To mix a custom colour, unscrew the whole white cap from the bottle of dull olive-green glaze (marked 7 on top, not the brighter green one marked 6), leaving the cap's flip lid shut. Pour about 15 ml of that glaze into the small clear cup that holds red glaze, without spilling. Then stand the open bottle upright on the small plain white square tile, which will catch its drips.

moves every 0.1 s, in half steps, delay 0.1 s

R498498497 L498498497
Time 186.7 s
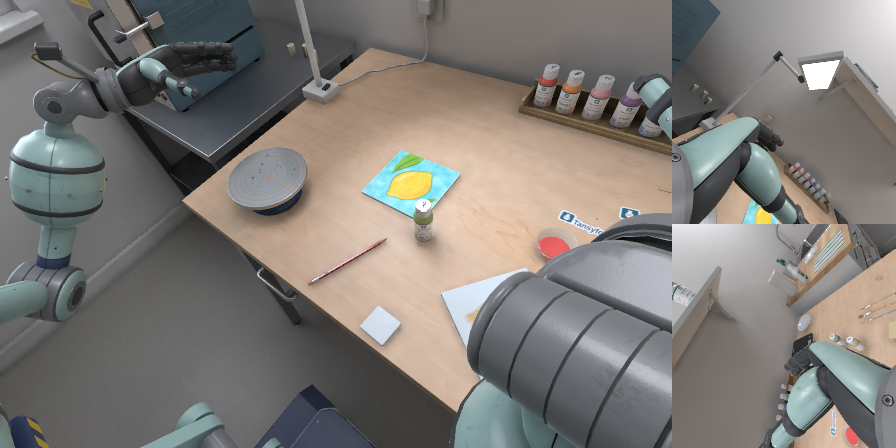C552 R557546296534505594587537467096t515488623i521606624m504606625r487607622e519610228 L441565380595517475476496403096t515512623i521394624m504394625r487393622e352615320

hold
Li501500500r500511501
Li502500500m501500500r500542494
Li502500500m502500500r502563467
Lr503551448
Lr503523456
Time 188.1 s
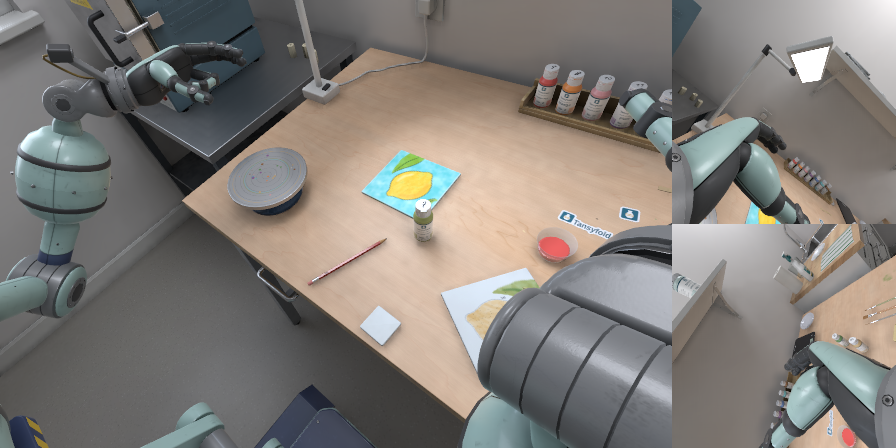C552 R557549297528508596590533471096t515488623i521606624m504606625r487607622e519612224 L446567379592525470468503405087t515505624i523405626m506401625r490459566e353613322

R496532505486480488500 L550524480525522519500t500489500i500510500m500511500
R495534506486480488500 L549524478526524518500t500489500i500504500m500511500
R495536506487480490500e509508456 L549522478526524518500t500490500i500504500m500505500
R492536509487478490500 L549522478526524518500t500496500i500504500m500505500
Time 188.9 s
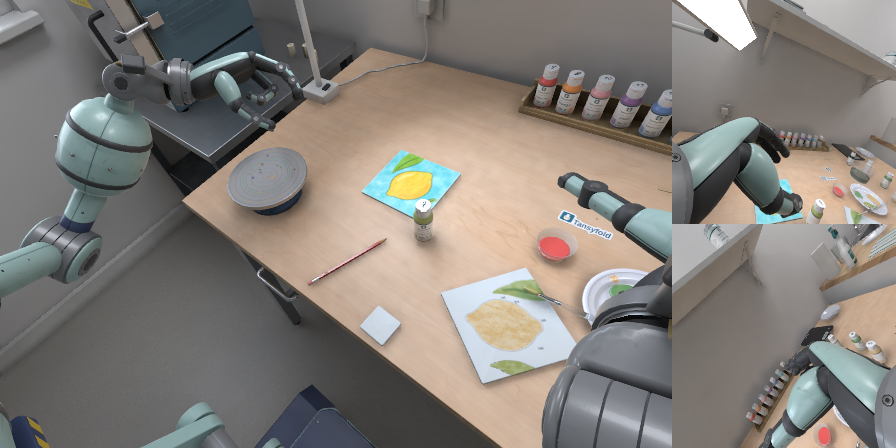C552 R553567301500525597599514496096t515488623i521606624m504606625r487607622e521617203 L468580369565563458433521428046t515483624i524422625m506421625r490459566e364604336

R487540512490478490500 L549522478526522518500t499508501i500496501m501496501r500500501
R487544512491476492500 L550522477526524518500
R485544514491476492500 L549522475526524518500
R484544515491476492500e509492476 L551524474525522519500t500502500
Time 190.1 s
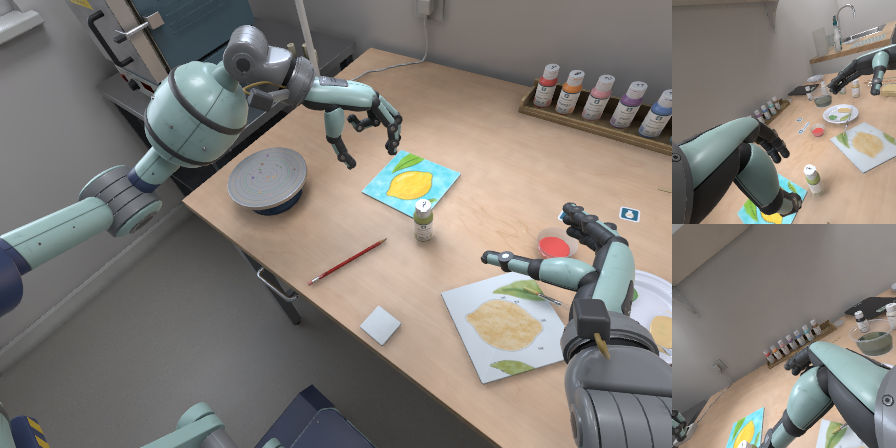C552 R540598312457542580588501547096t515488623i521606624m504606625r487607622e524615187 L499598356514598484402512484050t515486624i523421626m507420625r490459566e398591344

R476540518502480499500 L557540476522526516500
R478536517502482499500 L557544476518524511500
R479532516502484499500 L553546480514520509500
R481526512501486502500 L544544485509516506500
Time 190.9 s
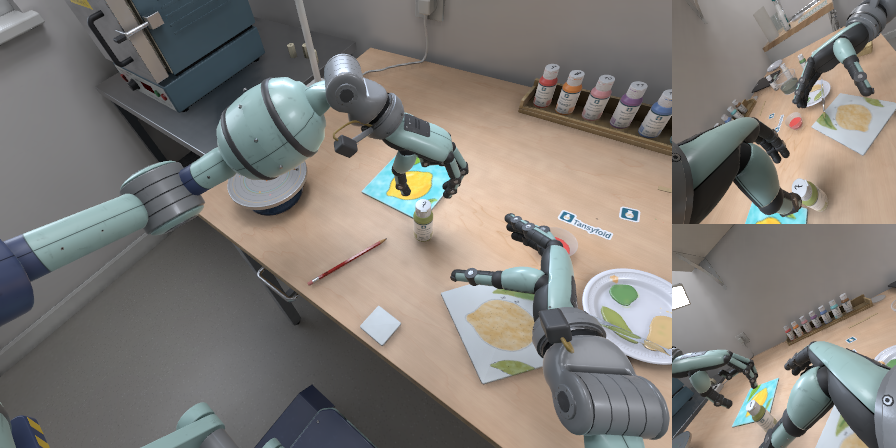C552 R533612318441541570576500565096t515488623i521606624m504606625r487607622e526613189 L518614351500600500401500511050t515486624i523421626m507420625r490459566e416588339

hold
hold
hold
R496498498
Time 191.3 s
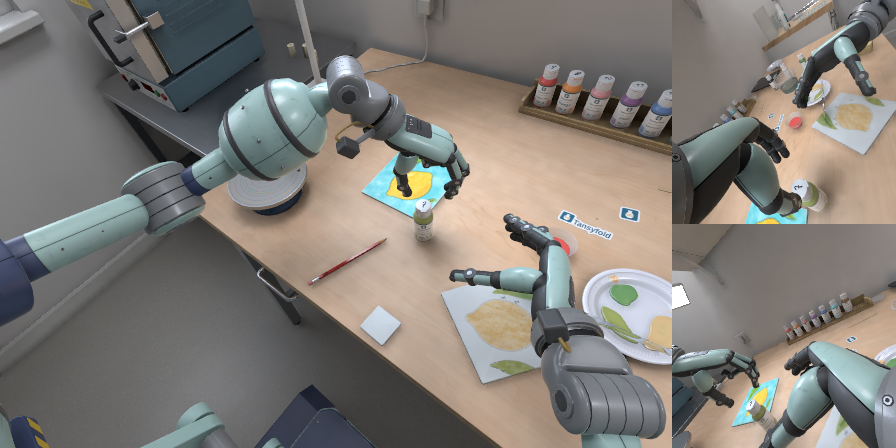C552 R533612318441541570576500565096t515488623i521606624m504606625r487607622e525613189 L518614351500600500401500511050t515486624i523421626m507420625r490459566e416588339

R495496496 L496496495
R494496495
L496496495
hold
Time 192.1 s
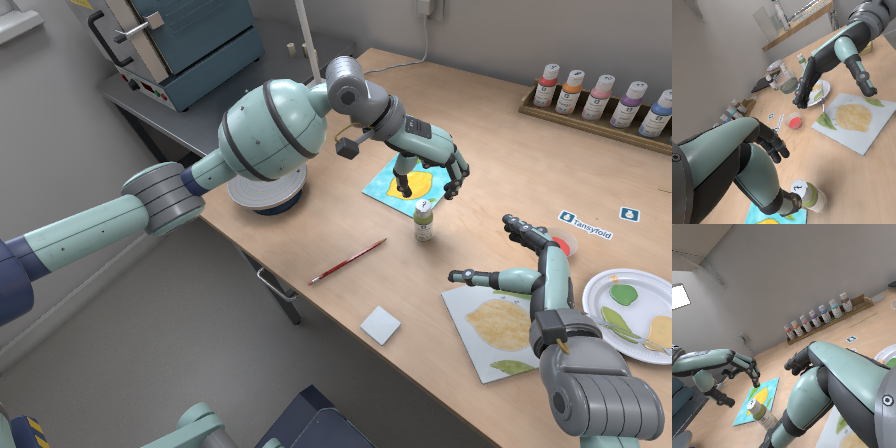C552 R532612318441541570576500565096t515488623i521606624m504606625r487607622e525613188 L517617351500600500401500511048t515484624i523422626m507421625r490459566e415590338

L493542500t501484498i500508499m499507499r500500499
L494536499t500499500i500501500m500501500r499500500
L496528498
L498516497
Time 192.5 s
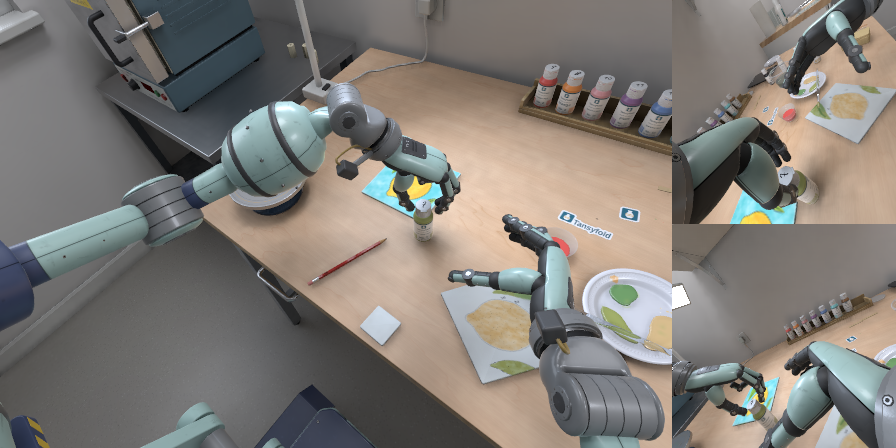C552 R532612318441541570576500565096t515488623i521606624m504606625r487607622e525613188 L516626351500600500401500511034t515476624i523427625m506427625r490459566e413594337

L498504497
Lr501500500
hold
Lt500498500i500502500m500501500
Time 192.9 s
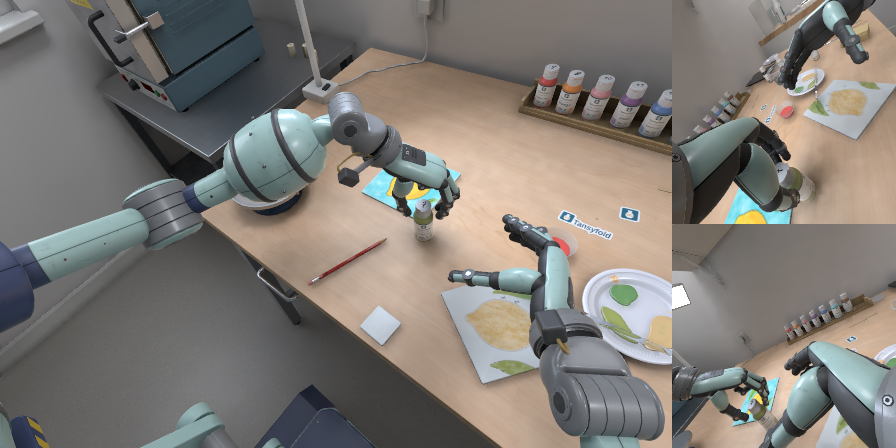C552 R532612318441541570576500565096t515488623i521606624m504606625r487607622e525613188 L516627351500600500401500511040t515480624i523426626m507426625r490459566e413594337

Lt500495500i500506500m500505500
hold
Lt500495500i500506500m500505500
Lt500495500i500506500m500505500
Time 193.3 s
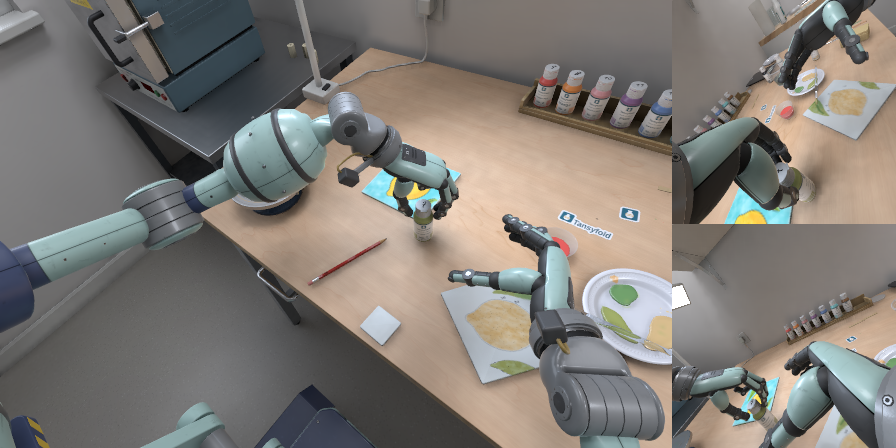C552 R532612318441541570576500565096t515488623i521606624m504606625r487607622e525613188 L516627351500600500401500511031t515476624i523431626m507430625r490459566e413594337

Li500506500m500505500
Lt500495500i500506500m500505500
Lt500495500i500506500m500505500
Lt500500499i500506500m499500500
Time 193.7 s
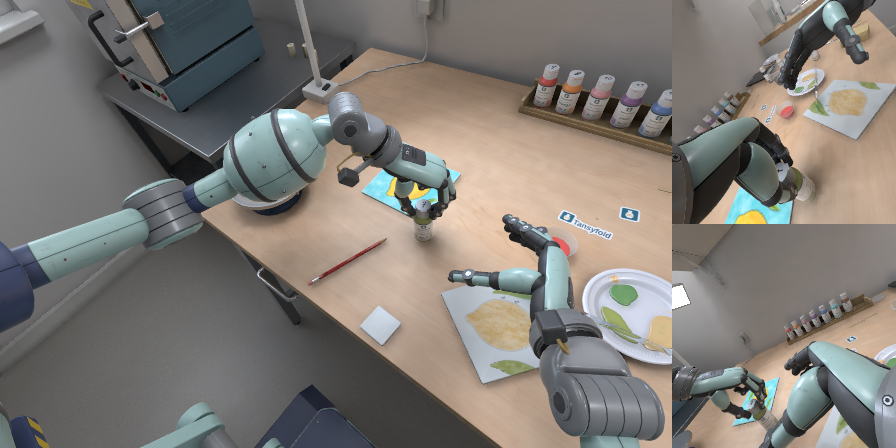C552 R532612318441541570576500565096t515488623i521606624m504606625r487607622e525613188 L516627351500600500401500511021t515472625i524438626m507435626r490459566e413594337

Lt501494498i500503499m499503499
Lt502482495i499507497m499508497r500500498
Lt502477493i498508496m500510496r500500497
Li498509496
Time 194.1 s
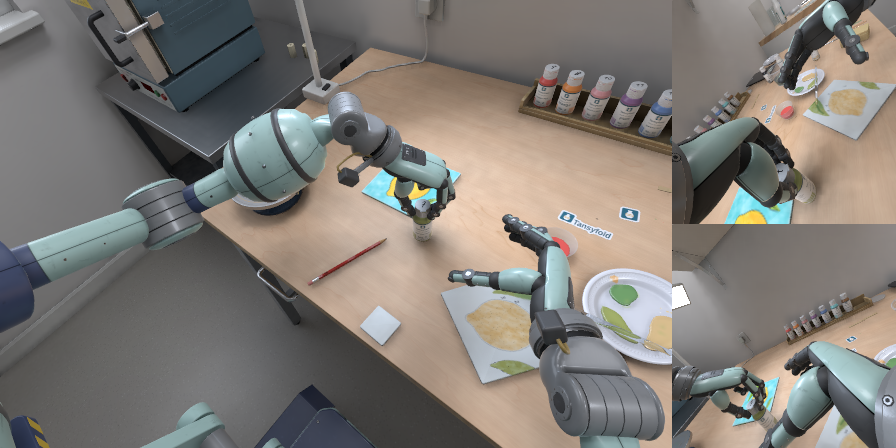C552 R532612318441541570576500565096t515488623i521606624m504606625r487607622e525613188 L516627351500600500401500511018t515471624i524440625m506436625r490459565e413594337

Li498510497m500510496r500500497
Lr500500497
hold
Lt502479493i498510496m500511495r500500497
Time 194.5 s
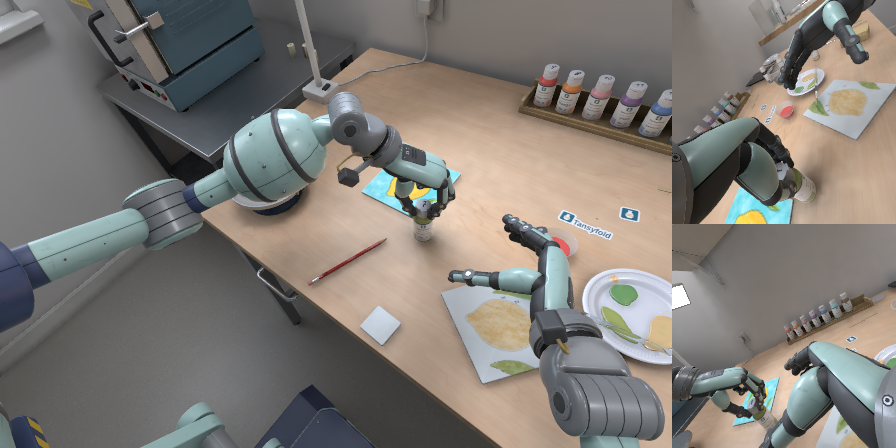C552 R532612318441541570576500565096t515488623i521606624m504606625r487607622e525613188 L516627351500600500401500511017t515470624i524440626m506436625r490459562e413594337

L498494497
L498476497500490500500r500499497
L498454497500476500500
L498444494500468500500
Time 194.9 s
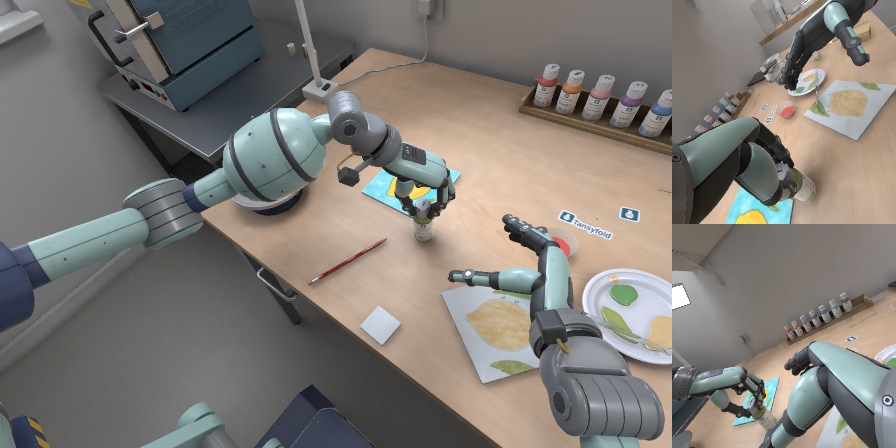C552 R532612318441541570576500565096t515488623i521606624m504606625r487607622e525613188 L516625351500600500400500506017t515470624i524441625m507436625r490459558e413594337

L498444491499464498500t502477493r499499498
L500452487500464500500t502475491i498511496m499512495
L501462484500464500500t503472489i498513495m499514494r499499499
L500470480500462500500t503472489
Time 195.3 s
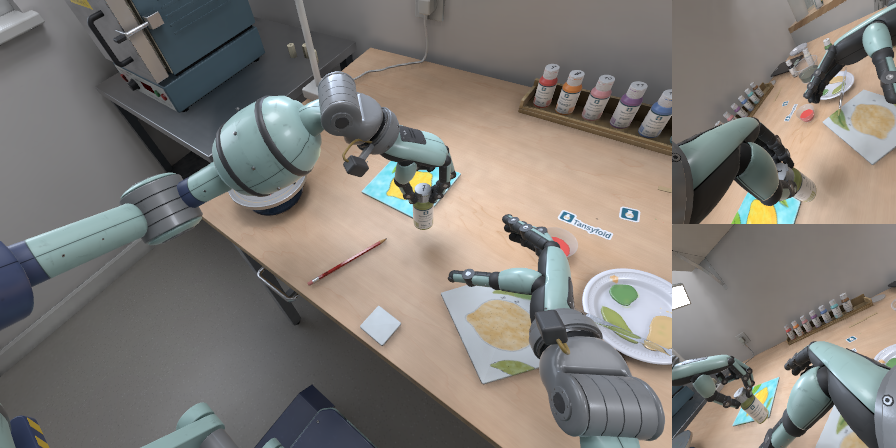C552 R532612318441541570576500565096t515488623i521606624m504606625r487607622e525613188 L516615350500600500401500483017t515470624i524441625m507436625r490458556e414592338

L500478477500464500500
L501482474500464500500
L501486474500464500500
L501486474500462500500
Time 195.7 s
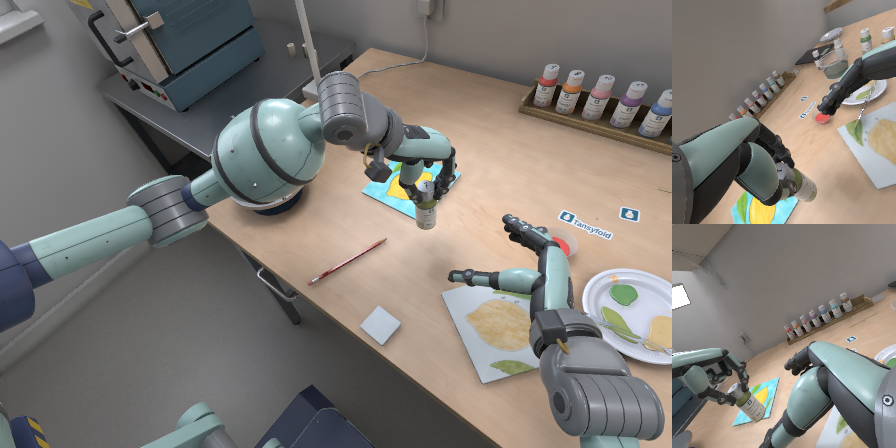C552 R532612318441541570576500565096t515488623i521606624m504606625r487607622e525613188 L517610345500600500411500454016t515470624i525441625m507436625r489457556e418593335

L502486473500462500500
L502486473500464500500
L501486474501464502500e534482489
R497498500500498500500 L502486476501466502500e530470497
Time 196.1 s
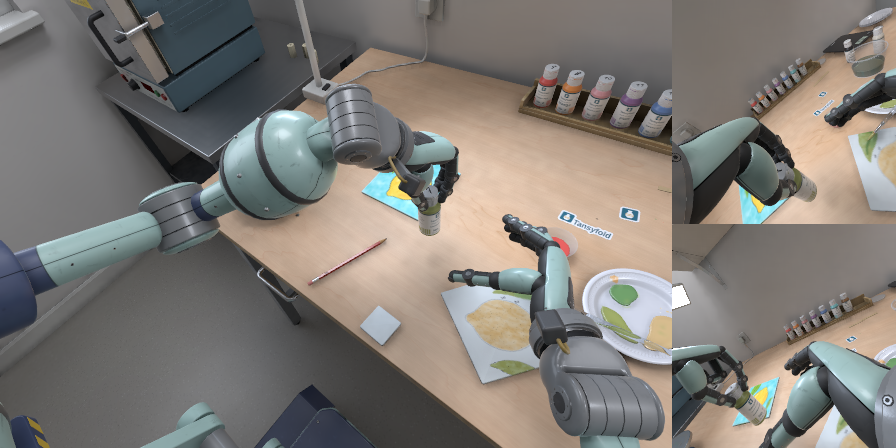C552 R532612318441541570576500565096t515488623i521606624m504606625r487607622e525613188 L517608340500600500427500432016t515470624i525441625m507436625r489457556e424592332

L501486479500468500500e530466500
L501488482500470500500e527468499
L500490483500474500500e523468500
L499490486500480500500e520472500
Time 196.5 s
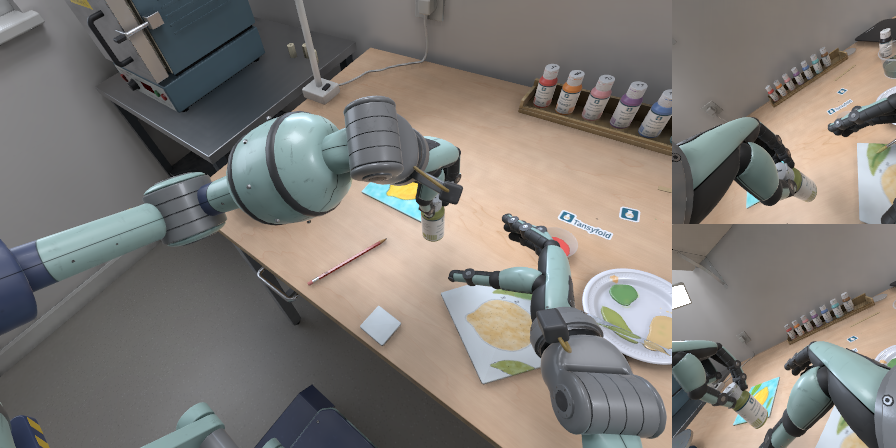C552 R532612318440541569576500565096t515488623i521606624m504606625r487607622e526613189 L518606337500600500442500418016t515470624i525441625m507436625r489457556e427588332

L499490488500484500500e518478497
L498496491e514490495
hold
R498498497
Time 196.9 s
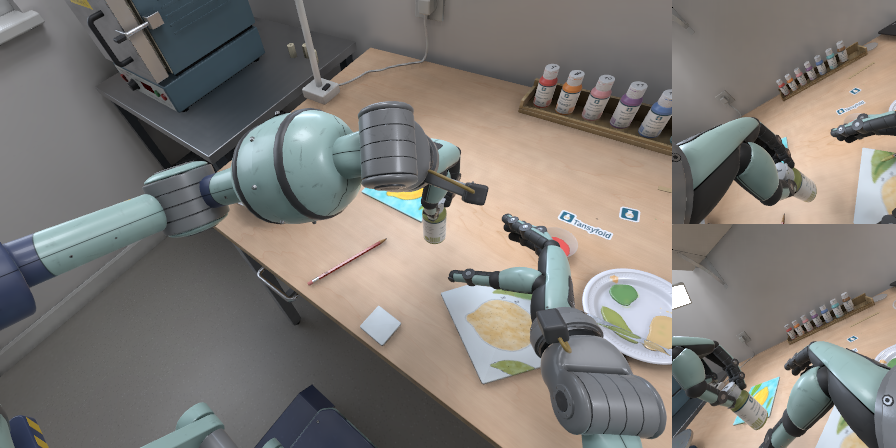C552 R532612318440541569576500565096t515488623i521606624m504606625r487607622e526613189 L518604335500600500452500412016t515470624i525441625m507436625r489457556e430583333

hold
R494498499t500502501i500499501m500498500r500498500
R485502514508498507500t500505501i500495501m500495500r500495500
R473506528516496515500t500508501i500492501m500492500r500492500
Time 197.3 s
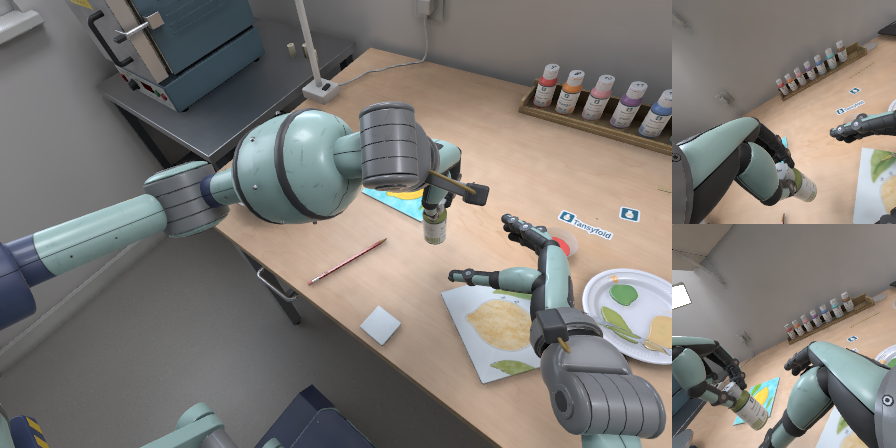C552 R531612319439538570575500566096t515490624i521603625m504604625r488604622e525614189 L518604335500600500452500412016t515470624i525441625m507436625r489457556e430584332

R465510539522494519500t500509501i500491501m500490500r500490500
R458510547524494522500t500510500i500490500m500489500r500490500
R454508552524494522500t500511500i500490500m500489500r500489500
R451508552521494521500t500507500i500497500m500498500r500495500
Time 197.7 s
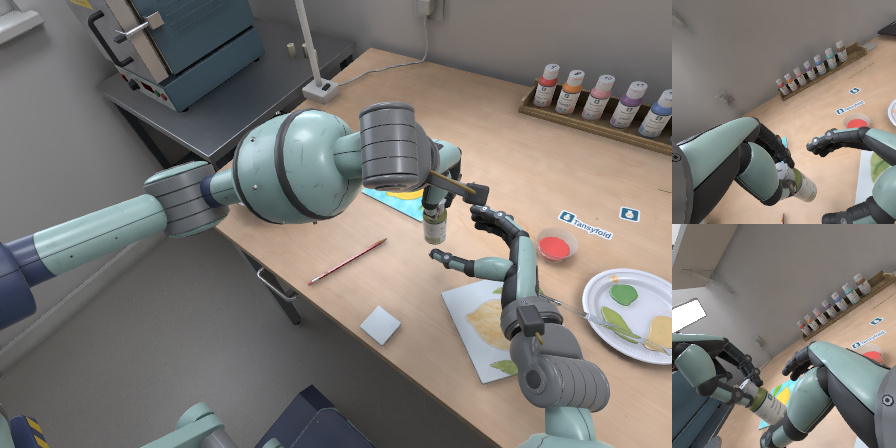C552 R523613329431516571572500570073t515503624i521590626m504591625r488591622e520618197 L518604335500600500452500412016t515470624i525441625m507436625r489457556e430584332

R450506550518494517500t501529498i500484500m500491500r500496500
R451504547514496512500t500501500i500498500m500498500
R453500541508498507500t501514498i500491499m500493499r500498500
R461498532504498505500t499488500i500505500m500501500
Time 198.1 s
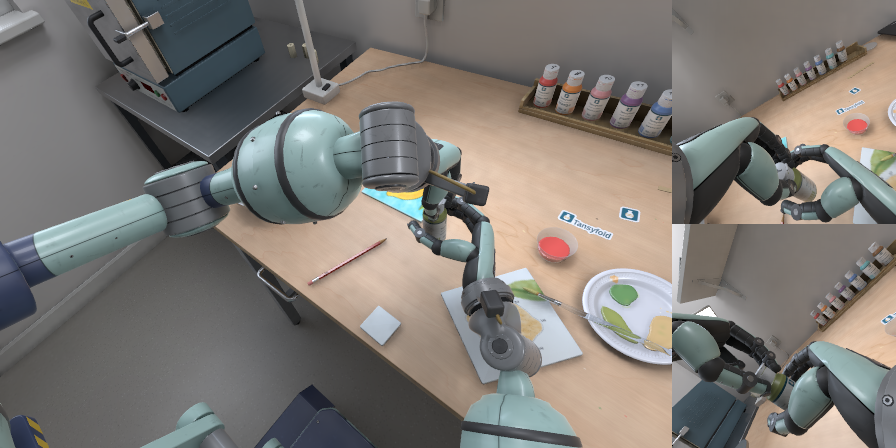C552 R513615340428502569569500572053t515516624i521582626m504585625r488588622e511623208 L518604335500600500452500412016t515470624i525441625m507436625r489457556e430584332

R470496523i500504500
R475498519501500502500
R483496510
hold
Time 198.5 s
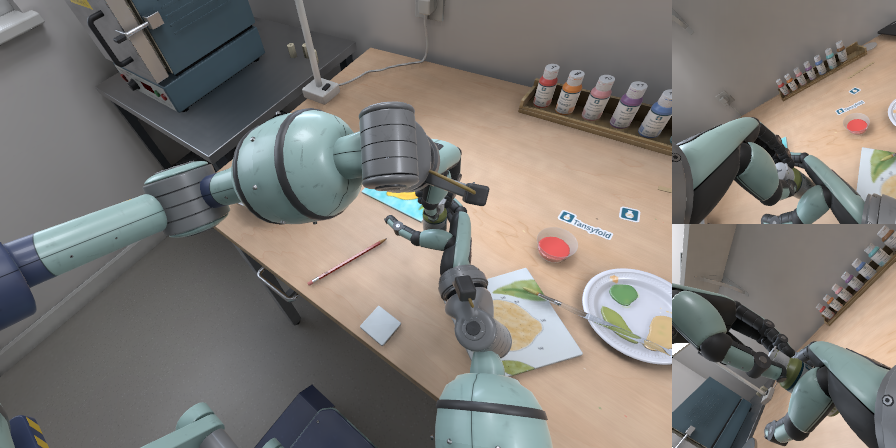C552 R508615344427500569569500573063t514508624i521586626m504586625r488587622e509623212 L518604335500600500452500412016t515470624i525441625m507436625r489457556e430584332

R498496497500500500500
hold
hold
Ri500493500m500493500r500492500
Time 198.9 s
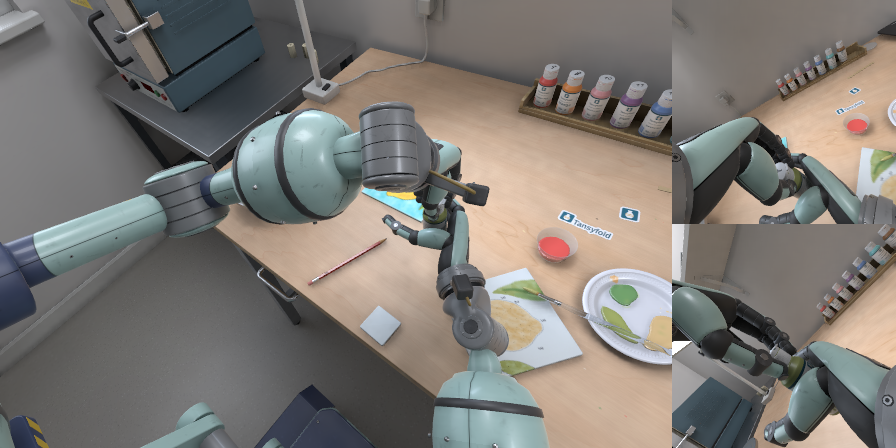C552 R508615344427500569569500573064t514508624i521586626m504586625r488587622e508624212 L518604335500600500452500412016t515470624i525441625m507436625r489457556e430584332

Ri500480500m500482501r500480500
Ri501478499m500478497r499477497
Ri500474494m501475491r500475493 Lt504473489m499515493
Ri499475490m501476488r502476490
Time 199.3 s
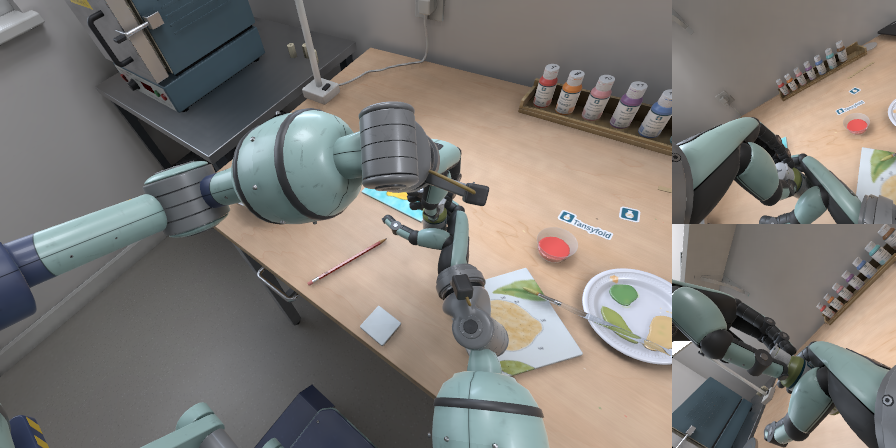C552 R508615344427500569569500573040t514508624i522562624m504563622r487562619e508624212 L518604335500600500452500412016t516469624i525441625m507436625r489457556e430584332

Ri498476488m501478486r503478487
Ri498480487m500481484r503480485
Ri498487488m500483482r503483483
Ri499493490m500486481r502485482
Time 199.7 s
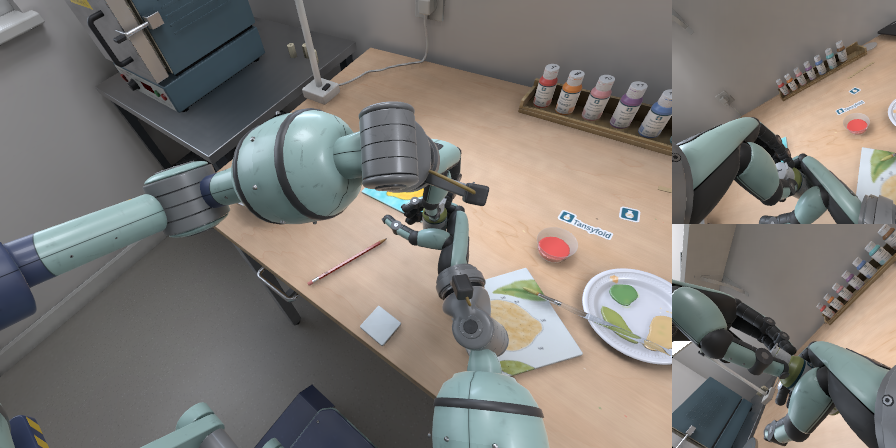C552 R508615344427500569569500573012t515508624i519534608m505536602r491535601e508624212 L518604335500600500452500412016t517469624i525441625m506436625r489457556e430584332

Ri500496492m500491483r501488481
Ri500497492m500496487r500494485
Ri500498492m500500490r500499489
Ri500499492m500502492r500501491 Lt501476492i497512496m499514494
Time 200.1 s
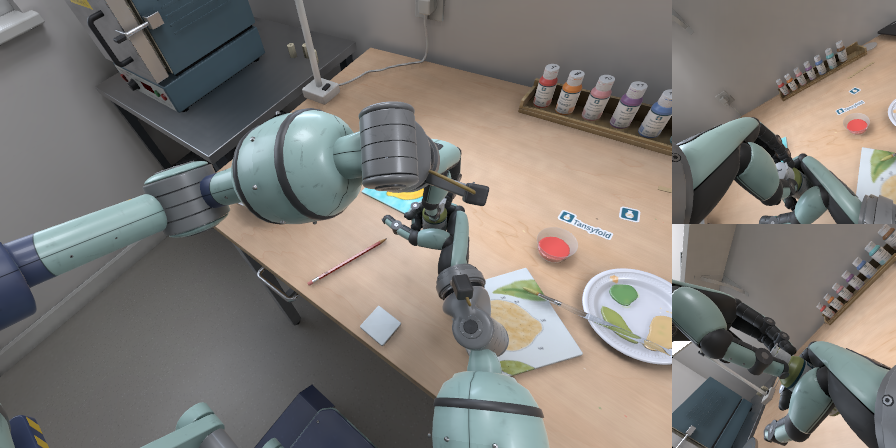C552 R508615344427500569569500573006t515507625i519530597m505527583r492524580e508624212 L518604335500600500452500412016t517469624i525441625m506436625r489457556e430584332

Ri500500493m500503493r500502491 Lt500481494i497509497m499511495
Ri500500492m500504493r500502491
Ri500501492m501504493r500503492
Ri500501493m501505494r500504493
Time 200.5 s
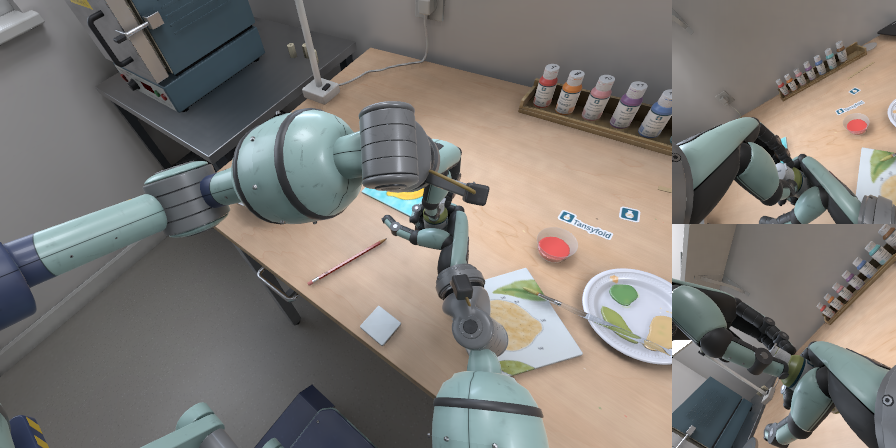C552 R508615344427500569569500573008t515508624i519530586m505531575r492527569e508624212 L518604335500600500452500412017t516470624i524440625m505436625r489457556e430584332

R500494497i500502493m501505494r500504493 Lt501479493i498510496m500512495
Ri500502493m501505494r499505494 Lt501477491i498512495m500513494
Ri500502493 Lt501474491i498514495m500514494
Ri501503493m500505494r499505494 Lt501473490m500515493
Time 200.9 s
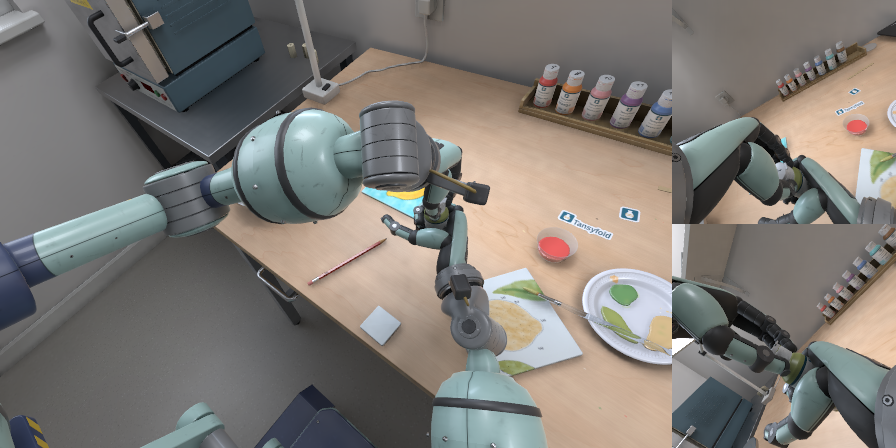C552 R508614344427500569569500573010t515508624i519532577m506533573r491530567e508624213 L519604335500600500452500412016t516469624i524440625m506436625r489457556e430583332

Ri501503493 Li497514495
Ri501503493
Ri500503493
Ri500503492
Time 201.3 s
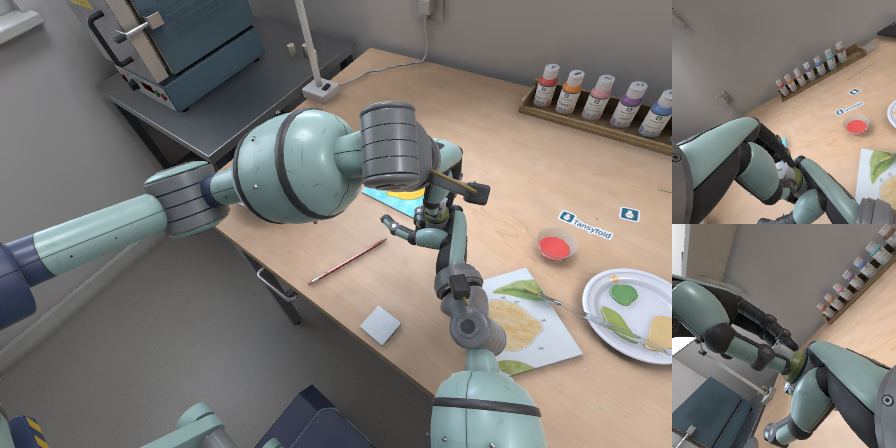C552 R507615344427500569569500573011t515508624i520534574m506533572r491530567e508624212 L519604335500600500452500412016t516469624i525440626m507435625r489457556e430583332

hold
hold
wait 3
Lt500486496i498507498m500508497
Lt500501500i500501500m500501500
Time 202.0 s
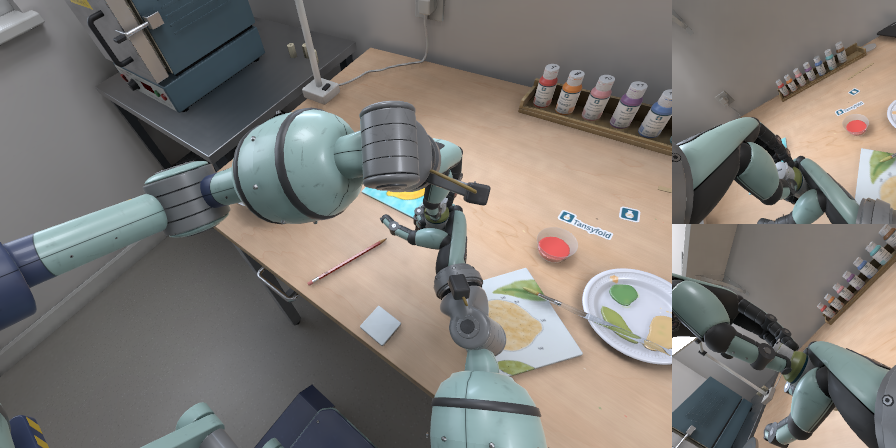C552 R507615344427500569569500573011t515508624i520534573m506533572r491530567e508624212 L519604335500600500452500412017t516469624i524439626m507435626r489457556e430583332

Li500499500m500499500
hold
Lt500500499i499500499m500500499
L494500499t500501500i499500500m500500499
Lt499505500i499496499m500496499
Lt499510500i499490499m499492499r500502505
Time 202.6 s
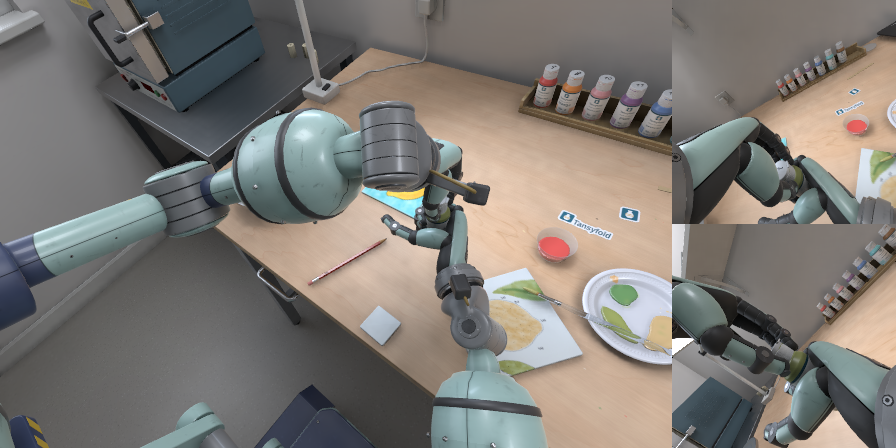C552 R508614344427500569569500573011t515508624i520534573m506533572r491530567e508624213 L518604335500600500452500412023t517472624i525435626m507432625r489457556e430583332

Lt499511500i499486498m499490500r500501505
Lt499509500i499486499m500492500r501501505
Li500494500m500496500r501501505
Li500500501m500500501r500501505
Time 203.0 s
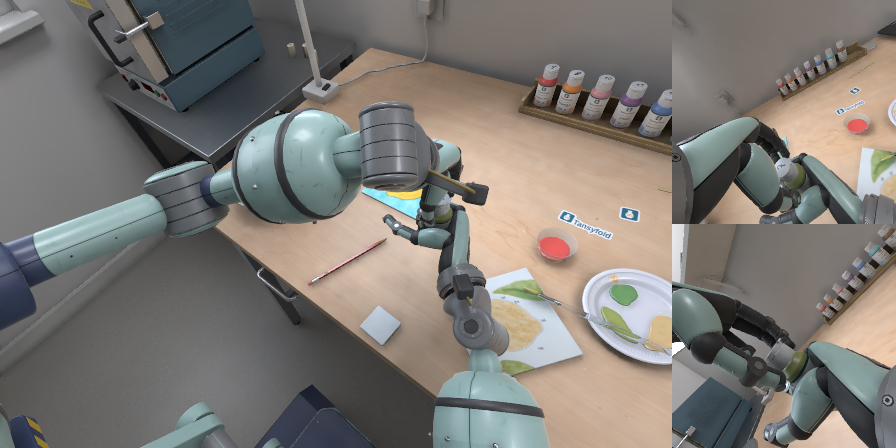C552 R508614344427500569569500573011t515508624i520534573m506534572r491530567e508624212 L518604335500600500452500412046t515483624i524421624m506422625r490459561e430584333

Lm500501500
Lm500501500r500500502
Li500501500
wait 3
L498490497e507488502
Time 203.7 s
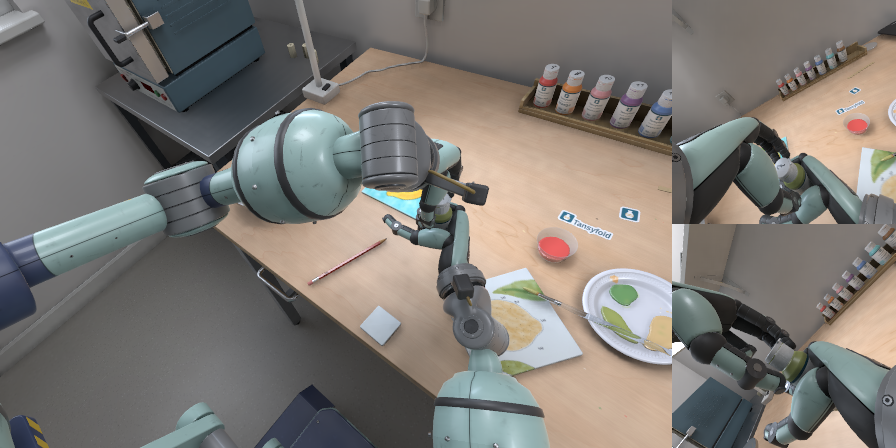C552 R508614344427500569569500573011t515508624i520534573m506534572r491530567e508624212 L518604335500600500452500412047t515484624i524423625m506423625r490460566e430584333

L498476497e509476506
L499472498500522500500e494478515
L499482498500564500500e465490529
L496494498500596500500
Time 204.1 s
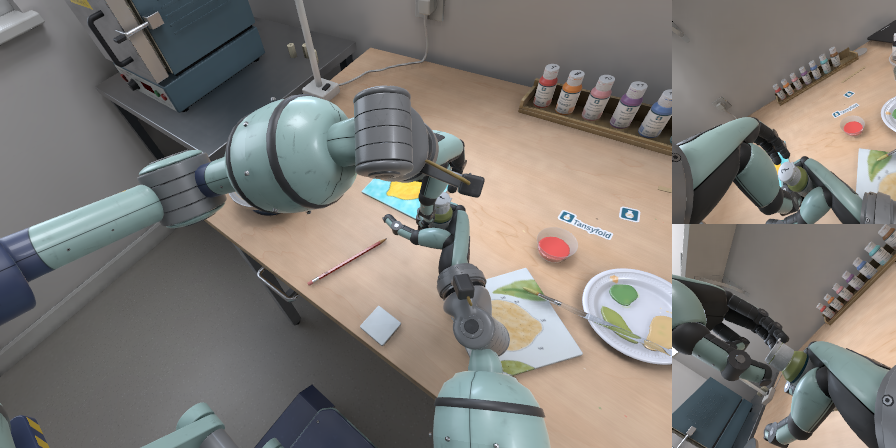C552 R508614344427500569569500573011t515508624i520534573m506534572r491530567e509624213 L519601334500600500442500418047t515484624i524423625m506423625r490460566e429580334

L494498499500606500500
L497498500500604500500
L499498498499600498500
L499496498499596498500
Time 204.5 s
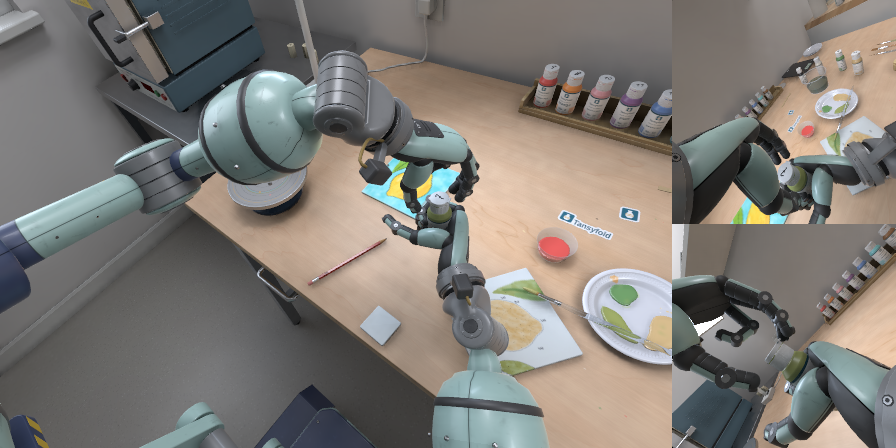C552 R508614344427500569569500573011t515508624i520534573m506534572r491530567e508624212 L518600335499600501402499479047t515484624i524423625m506423625r490460566e418580342

L497498500499592498500
L499498498499590498500
L499498496500590500500
L498498497502592499500e566458475
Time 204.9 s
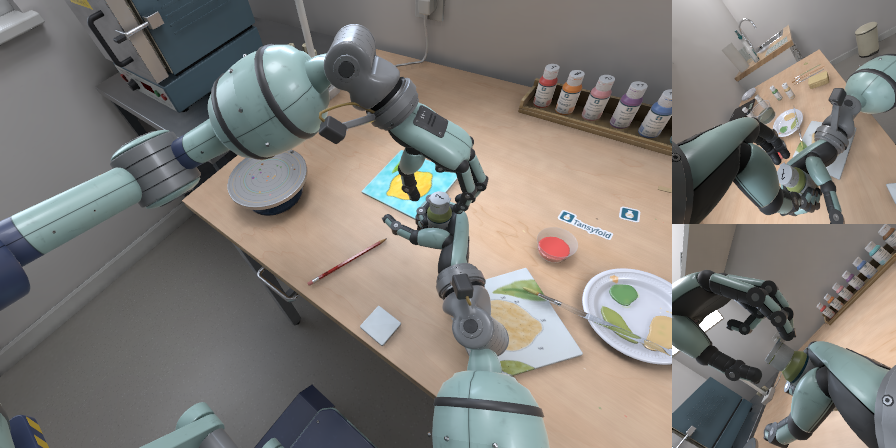C552 R508614344427500569569500573011t515508624i520534573m506534572r491530567e508624212 L518600335499600500414500551047t515484624i524423625m506423625r490460566e421576342

L495498494505578494500
L494496495512546483500
L490498493517522472500
L488500494519514468500
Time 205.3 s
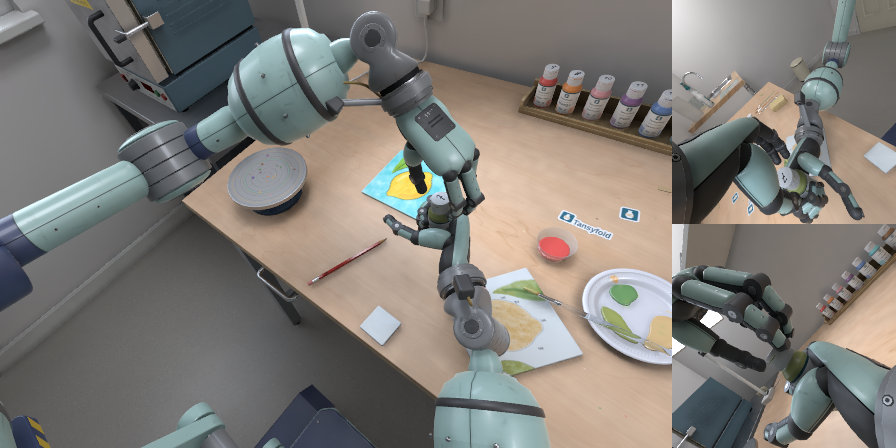C552 R508614344427500569569500573011t515508624i520534573m506534572r491530567e509624212 L518600334511599506441502581047t515484624i524423625m506423625r490460566e423574341

L489500496519514468500
L492500496517516470500
L494502495517516470500
L492500493516514468500
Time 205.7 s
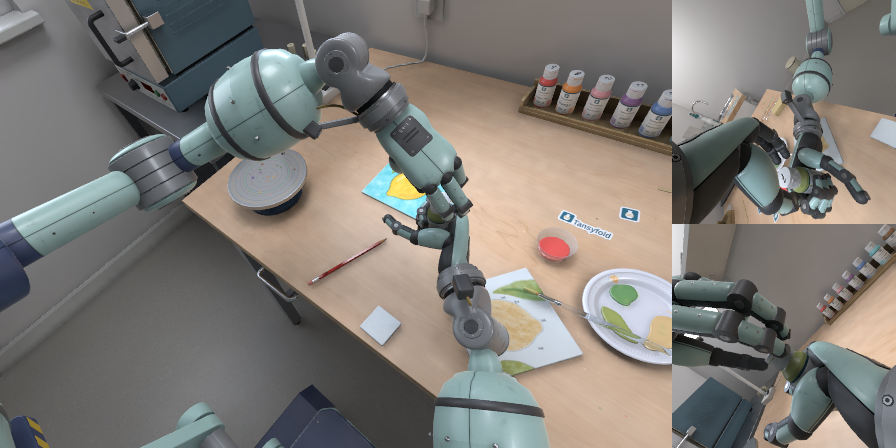C552 R508614344427500569569500573011t515508624i520534573m506534572r491530567e509624212 L518600334532594515450503586047t515484624i524423625m506423625r490460566e416579343

L489502496516514468500
L490504497515514466500
L493504498515514466500
L493506498513514468500
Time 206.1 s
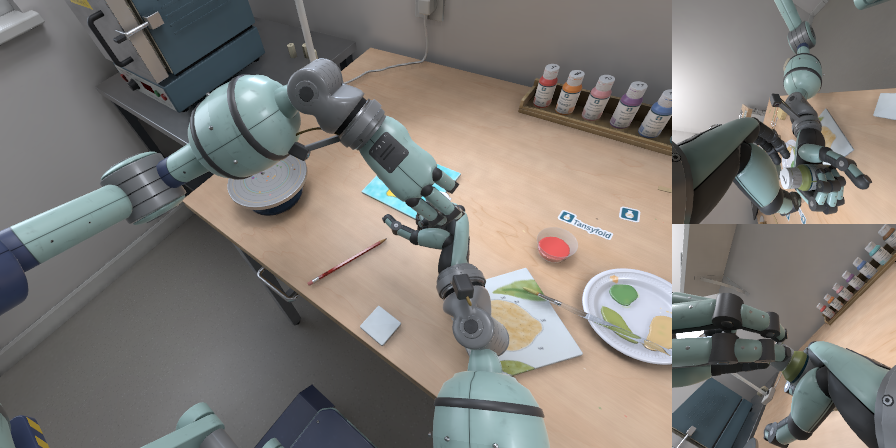C552 R508614344427500569569500573011t515508624i520534573m506534572r491530567e509624212 L517601334557579521461504592047t515484624i524423625m506423625r490460566e406588344

L493506498513514468500
L493508498513514468500
L493506498512514466500
L493508498512514466500
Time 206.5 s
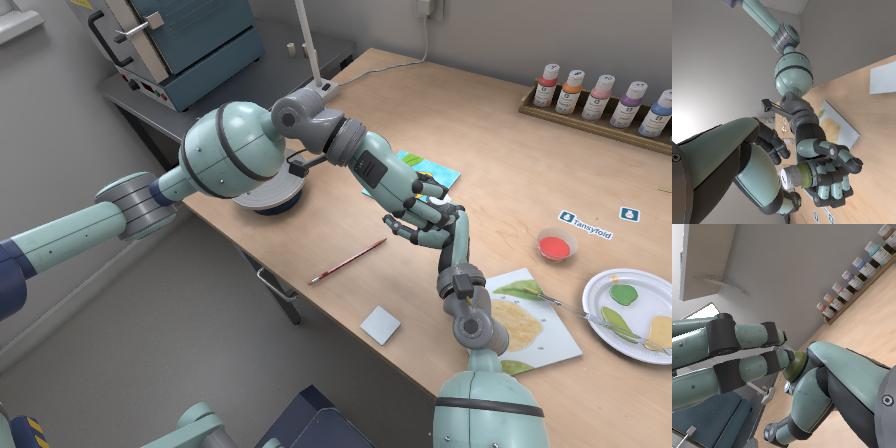C552 R508614344427500569569500573011t515508624i520534573m506534572r491530567e509624212 L517602334577561520472503596047t515484624i524423625m506423625r490460566e398596341

L494508499512514466500
L497510500512514466500
L497508500509512468500
L497508500508510471500
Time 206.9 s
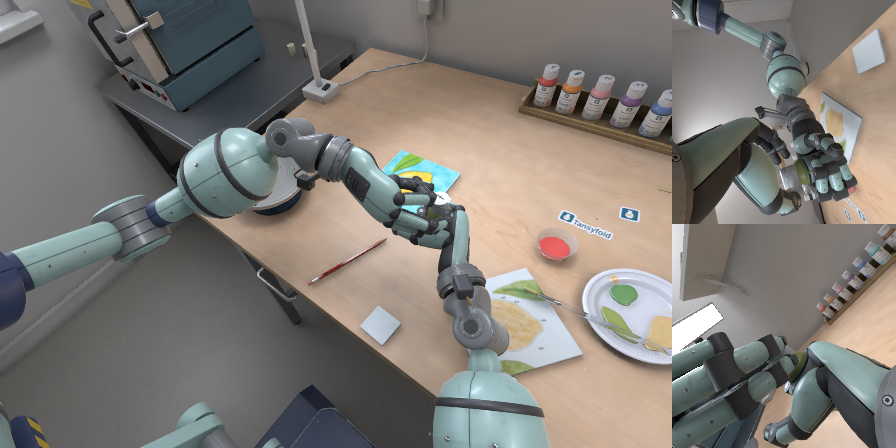C552 R508614344427500569569500573011t515508624i520534573m506534572r491530567e509624212 L517603334590539516482502598047t515484624i524423625m506423625r490460566e393604337

L497506500506510475500
L497504500505508481500
L499502498505506486500
L498502497
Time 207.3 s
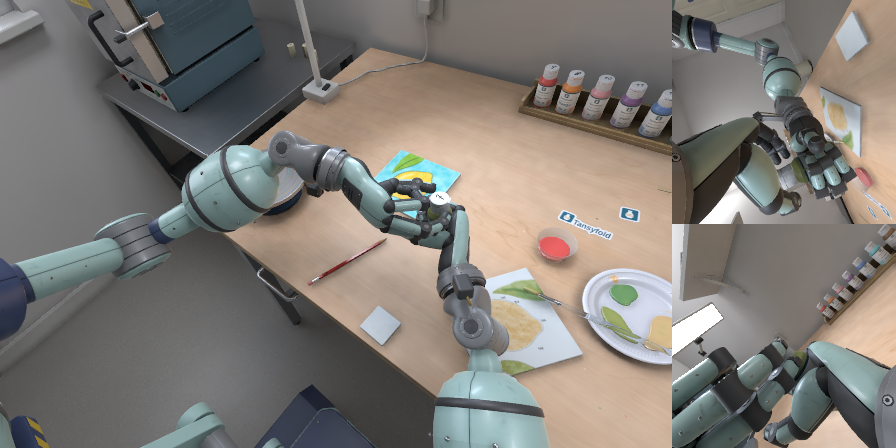C552 R508614344427500569569500573011t515508624i520534573m506534572r491530567e509624212 L517604334596525511488500599047t515484624i524423625m506423625r490460566e392609333

hold
hold
hold
L502496499t500497500i500503500m500503500
L506494498t500495500i500505500m500505500
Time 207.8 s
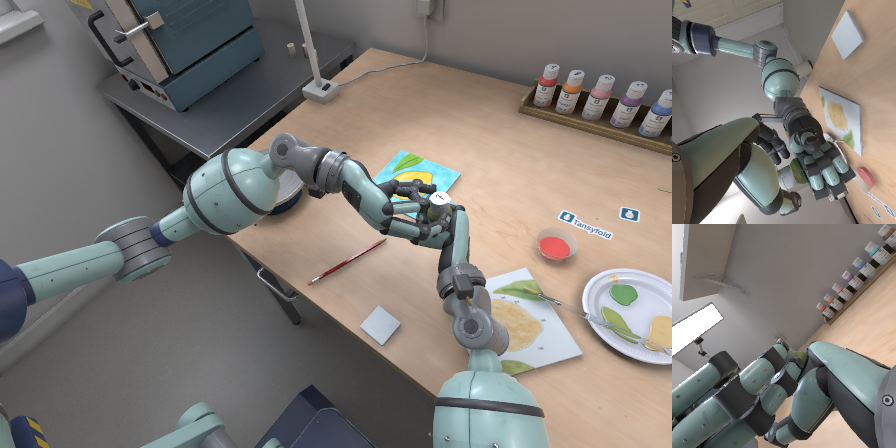C552 R508614344427500569569500573011t515508624i520534573m506534572r491530567e509624212 L517604334596524511488500599046t515484624i524423625m506423625r490460566e393609332

Li500505500
Lt500496500i500505500m500505500
Lt500496500i500505500m500505500
Li500505500m500505500
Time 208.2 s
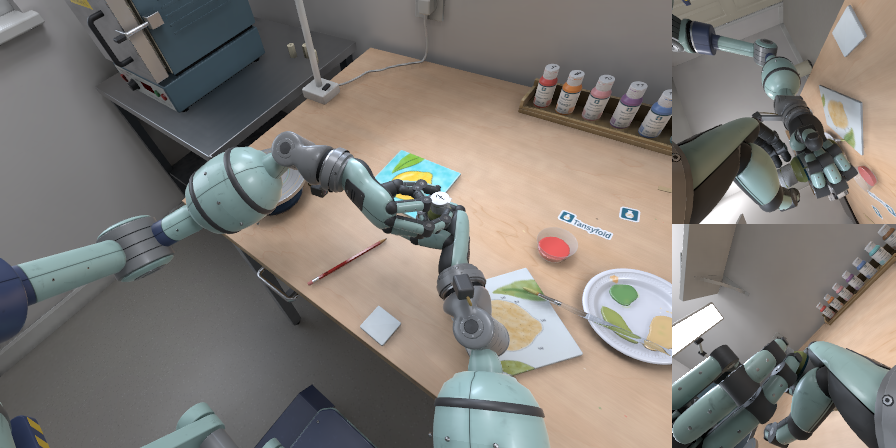C552 R508614344427500569569500573011t515508624i520534573m506534572r491530567e509624212 L518604334596524511489500599033t515478624i524430625m506430625r490460566e394609333

Lt500496500i500505500m500505500
Lt500496500i500505500m500505500
Lt500496500i500505500m500505500
Lt500496500i500505500m500505500
